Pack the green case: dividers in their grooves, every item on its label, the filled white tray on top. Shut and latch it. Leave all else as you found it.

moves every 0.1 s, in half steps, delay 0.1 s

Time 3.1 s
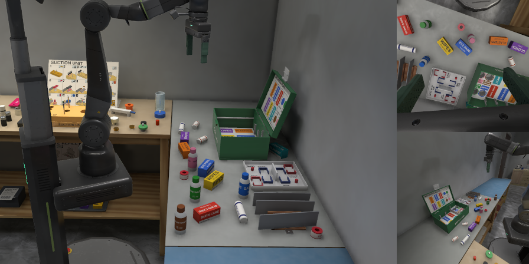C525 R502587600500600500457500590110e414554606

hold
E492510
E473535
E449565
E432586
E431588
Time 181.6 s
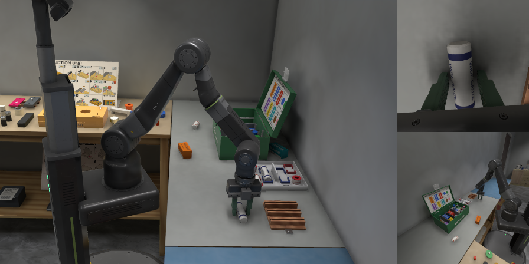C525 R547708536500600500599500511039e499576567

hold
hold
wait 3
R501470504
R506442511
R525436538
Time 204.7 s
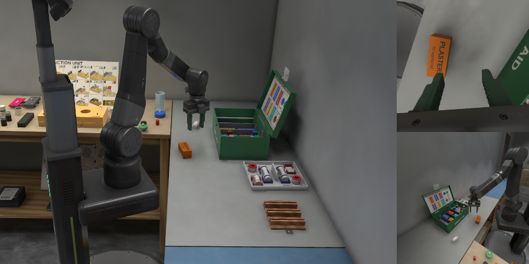C525 R502680650500600500587500549052e451557606

R455536473500534500500
R470544483500522502500
R485544492500510502500
R496528497500504500500
R498510498
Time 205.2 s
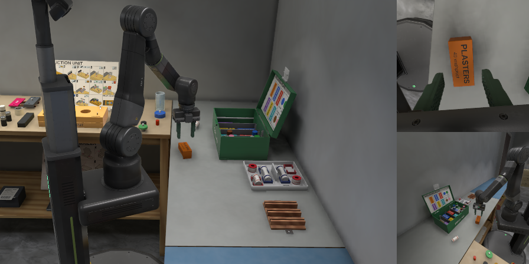C525 R494689646500600500595500530052e451558608

hold
hold
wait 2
R502500500
hold
hold
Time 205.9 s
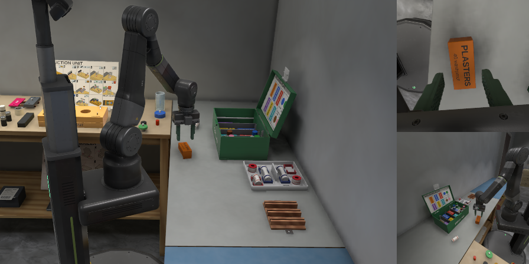C525 R494690646500600500596500529052e452558609

hold
R498514500
R498530498
R500538498
R500536498
R500530500
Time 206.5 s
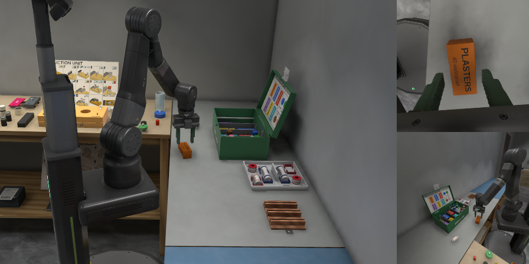C525 R494697646500600500596500529052e456560616

R498524498
R498514498
hold
hold
R500498498500500500484
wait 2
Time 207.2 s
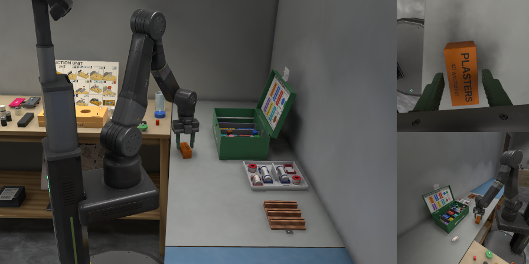C525 R494701646500600500596500529052e458562619

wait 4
R498500500500500500496
hold
hold
hold
R500472498
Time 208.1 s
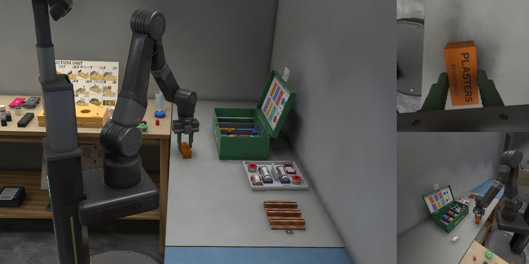C525 R494701646500600500596500529039e458562619

R500440500
R502410500500498500500
R507396505500494500500
R525398522500486500500
R543412539500478500500
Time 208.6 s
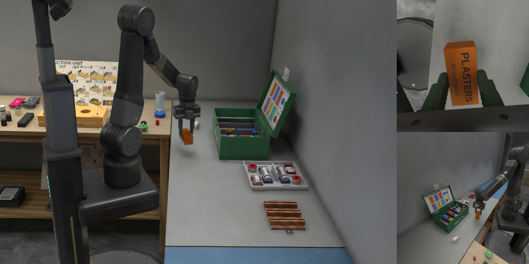C525 R495681647500600500595500533039e449557605

R561440555500470500500
R572464563500464500500
R575482568500462500500
R575488568500462500500
R575490568500462500500
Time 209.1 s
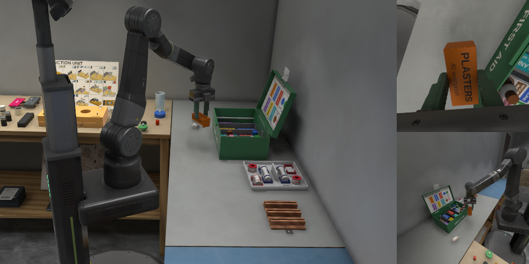C525 R513669663500600500580500559039e454558609

R573490565500462500500
R573490565500462498500
R573488565502462498500
R573488565502462500500
R573490565500462500500
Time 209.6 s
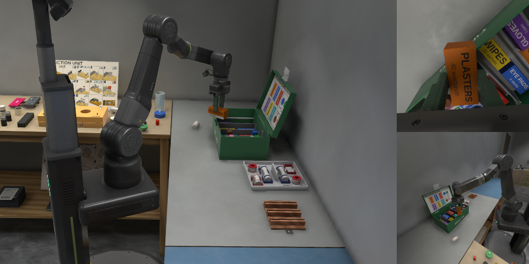C525 R533666681500600500554500584039e468567625

R573490565500460498500
R573488565500460498500
R573488565502462498500
R573492565502462500500
R571502565500462500500
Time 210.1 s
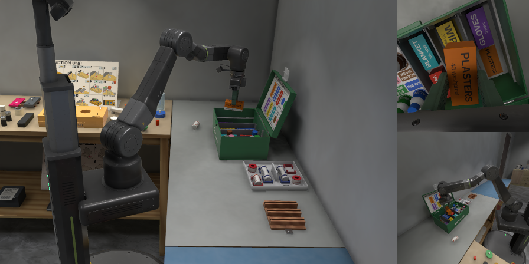C525 R555663701500600500517500599039e485586643

R570520563500464498500
R558554549502472498500
R540578532502480500500
R520574517
R505554505500496498500
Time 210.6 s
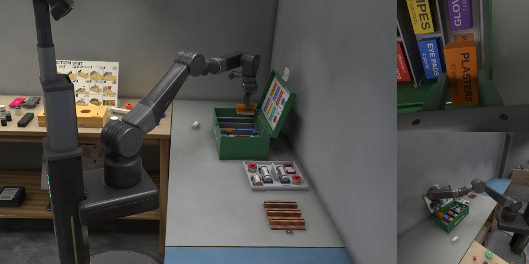C525 R568678713499600500494500600039e497608655

R498528498
hold
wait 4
R499496496
hold
hold
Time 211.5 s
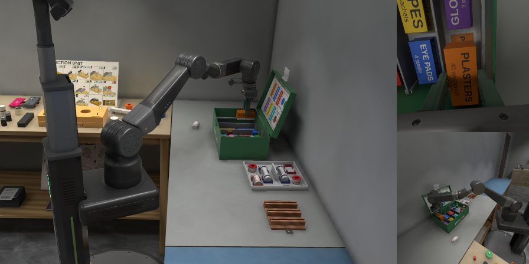C525 R568682713500600500494500600039e497608655

hold
R498522498
R499546496
R499564496
R498564498
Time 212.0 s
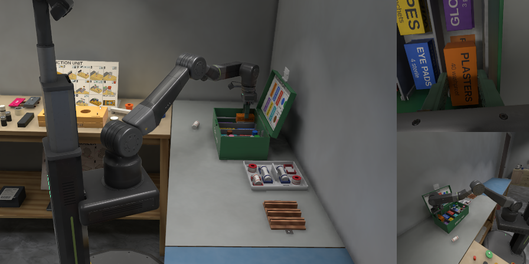C525 R568689713500600500494500600039e497609656

R498552498
R498534498502500500510
R500516498502500500504
R500504498
hold
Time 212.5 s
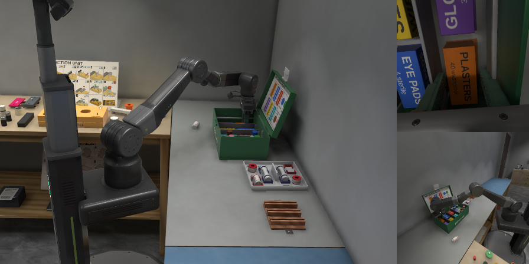C525 R568699713500600500494500600048e499613657

hold
hold
hold
hold
R498468498
R498436498
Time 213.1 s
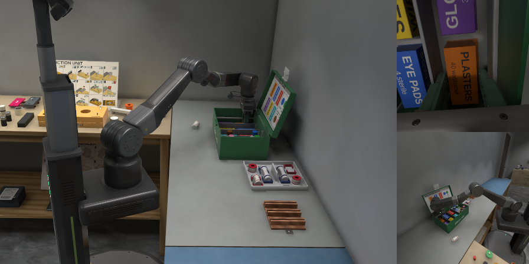C525 R568699713500600500494500600043e499613657

R496406497
R492396499500496500500
R476396500500486498500
R457412504500476498496
R441442505500468498500
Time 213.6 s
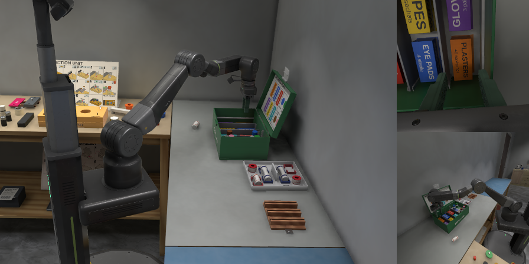C525 R565674713501600501487500599043e492601653

R434472507500462498500
R432492506500460498500
R432502506500462498500
R432508506500462498500
R432510506500462498500
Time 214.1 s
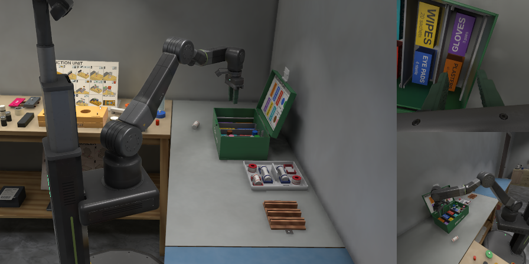C525 R549669715502600501457500590039e483591651

R432508506502462498500
R432508506502462498500
R432508508502460498500
R432508508502460498500
R432508506502462498500
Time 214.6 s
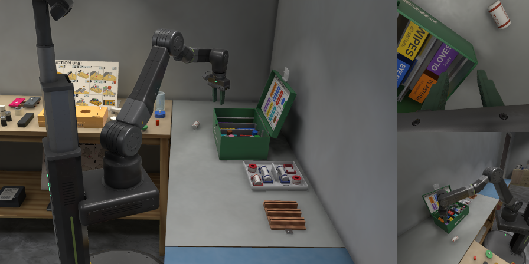C525 R531672718504600504428500569039e472583649

R432512506502462498500
R432518508502462498500
R432530508502462498500
R439554505502466500500
R449574503502472500500
